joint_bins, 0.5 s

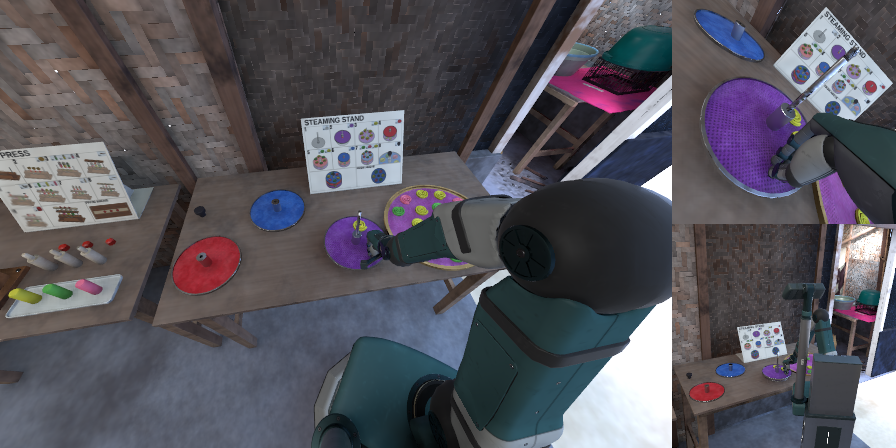R joints -34 16 140 -13 1, 400 247 48, 0 0 -100, 83 55 0, 0, tips 16 36 125, 21 50 126, 4 50 126. Torso joints 565. Base. Head 24 53. Camera 6 202 709, 55 25 -80, 41 -91 0

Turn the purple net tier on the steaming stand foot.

140 145 98 142 128 0 129 136 126 127 123 126 129 125 127 128 128 128 128 128 128
